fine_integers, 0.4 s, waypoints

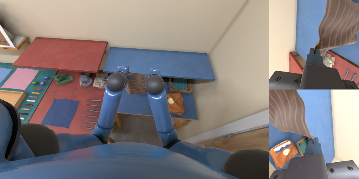R 527 -51 1230, 77 -3 -63, 63 -2 77, 2. L 526 105 1230, 77 -3 -63, -63 2 -78, 2. Base. Camera 97 7 1755, 51 6 -86, 11 -99 0
52739,-5109,122994,17129,16654,7823,176,52623,10457,122984,-16711,17232,-8216,187,0,0,0

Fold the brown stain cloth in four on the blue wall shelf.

57646,-5081,124174,16997,16637,7992,0,57636,10436,124138,-16631,17157,-8276,0,-11,-2,0
